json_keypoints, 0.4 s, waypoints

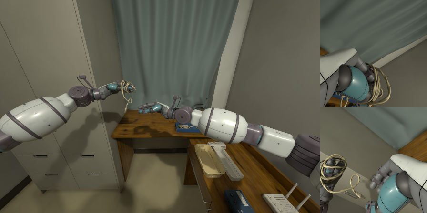R 753 112 504, -16 98 -9, 98 15 -10, 32, tips 21 33 153, 30 85 154, 6 85 154. L 790 171 628, -9 -100 0, -100 9 0, 0, tips 22 -53 153, 32 -65 156, 7 -55 151. Base. Head 0 23. Camera 178 0 770, 92 0 -39, 0 -100 0
{"right": {"points": [771.5, -6.0, 515.7, 727.3, 108.1, 507.0, 778.1, 115.7, 501.8], "thumb": [21.4, 32.9, 152.9], "index": [29.7, 84.8, 154.3], "middle": [5.6, 85.1, 154.4]}, "left": {"points": [800.5, 291.0, 627.5, 780.0, 172.3, 627.7, 799.9, 170.6, 627.8], "thumb": [21.9, -52.5, 153.0], "index": [31.5, -64.8, 155.6], "middle": [6.8, -55.4, 151.4]}, "base": [0.0, 0.0, 0.000], "head": [0.002, 0.400]}

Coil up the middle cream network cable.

{"right": {"points": [729.1, 52.8, 536.2, 722.7, 170.8, 502.3, 775.3, 161.9, 503.5], "thumb": [21.4, 31.6, 153.3], "index": [29.7, 85.0, 154.4], "middle": [5.6, 84.9, 154.6]}, "left": {"points": [800.5, 290.7, 627.8, 779.8, 172.1, 627.9, 799.9, 170.3, 628.0], "thumb": [25.3, -80.9, 139.9], "index": [28.2, -41.3, 145.7], "middle": [6.5, -51.6, 148.9]}, "base": [0.1, -0.2, 0.000], "head": [0.003, 0.398]}
